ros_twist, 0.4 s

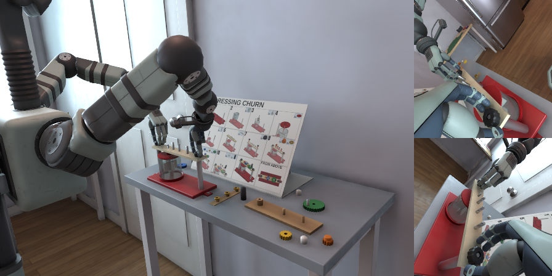R 470 -151 142, 1 0 -100, 48 88 1, 35, tips 12 16 104, 19 63 105, 2 63 105, -8 33 53. L 475 69 141, -2 0 -100, 16 99 0, 35, tips 13 -15 104, 20 -63 105, 6 -62 105, -8 -34 51. Base. Camera -184 -902 469, 66 70 -27, 72 -69 -7

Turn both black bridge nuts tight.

right_twist: {linear: {x: 0.001, y: 0.002, z: -0.001}, angular: {x: -0.01, y: -0.01, z: 2.10}}
right_gripper: {position: 0.034}
right_thumb: {thumb_x: 0.002, thumb_y: 0.001, thumb_z: 0.000}
right_index: {index_x: 0.001, index_y: -0.003, index_z: 0.001}
right_middle: {middle_x: 0.004, middle_y: -0.001, middle_z: 0.000}
right_ring: {ring_x: 0.000, ring_y: 0.000, ring_z: 0.000}
left_twist: {linear: {x: 0.001, y: 0.001, z: -0.001}, angular: {x: 0.02, y: -0.01, z: 2.10}}
left_gripper: {position: 0.034}
left_thumb: {thumb_x: 0.000, thumb_y: -0.003, thumb_z: 0.001}
left_index: {index_x: 0.000, index_y: 0.000, index_z: 0.000}
left_middle: {middle_x: 0.000, middle_y: 0.000, middle_z: 0.000}
left_ring: {ring_x: 0.000, ring_y: 0.000, ring_z: 0.005}
cmd_vel: {linear: {x: 0.000, y: 0.000}, angular: {z: 0.000}}
